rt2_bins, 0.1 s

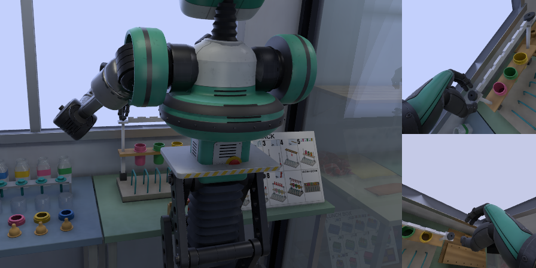R 574 -126 406, 0 -1 -100, 98 -20 0, 36, tips 15 21 125, 24 72 126, 6 73 125, -10 40 66, -22 39 59. L 570 174 301, 1 -1 -100, -92 39 -1, 36, tips 15 -21 125, 24 -73 126, 6 -72 126, -10 -40 66, -22 -40 59. Base. Camera -945 391 724, 89 -33 -31, -32 -94 6

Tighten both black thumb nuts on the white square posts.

0 128 128 121 128 128 128 159 128 128 128 128 128 128 128 128 128 128 128 128 128 128 128 128 128 129 128 129 143 159 128 128 128 128 128 128 128 128 128 128 128 128 128 128 128 128 128 128
